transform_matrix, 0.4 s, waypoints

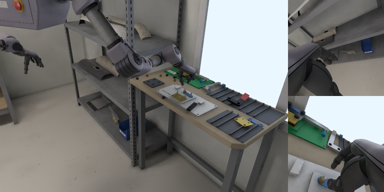R 437 -580 77, 2 -3 -100, 70 -71 4, 12, tips 15 28 124, 22 66 125, 5 43 74, -11 40 66, -27 38 59. L 180 300 116, 0 0 -100, -100 0 0, 96, tips 15 12 123, 26 -105 124, 5 -106 125, -16 -106 122, -40 -102 103. Base. Camera -698 -820 628, 80 35 -49, 40 -92 0
right matrix: 0.715 0.699 0.023 0.437 0.699 -0.714 -0.032 -0.580 -0.006 0.039 -0.999 0.077; gripper: 0.012; thumb: 0.015 0.028 0.124; index: 0.022 0.066 0.125; middle: 0.005 0.043 0.074; ring: -0.011 0.040 0.066; little: -0.027 0.038 0.059
left matrix: 0.001 -1.000 -0.002 0.180 -1.000 -0.001 0.000 0.300 0.000 0.002 -1.000 0.116; gripper: 0.096; thumb: 0.015 0.012 0.123; index: 0.026 -0.105 0.124; middle: 0.005 -0.106 0.125; ring: -0.016 -0.106 0.122; little: -0.040 -0.102 0.103
base: 0.000 0.000 0.000

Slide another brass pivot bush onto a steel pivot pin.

right matrix: 0.715 0.699 0.020 0.437 0.699 -0.715 -0.029 -0.580 -0.006 0.035 -0.999 0.079; index: 0.023 0.066 0.125; middle: 0.005 0.044 0.074; little: -0.027 0.038 0.058
left matrix: -0.006 -1.000 0.006 0.180 -1.000 0.006 0.000 0.300 0.000 -0.006 -1.000 0.116
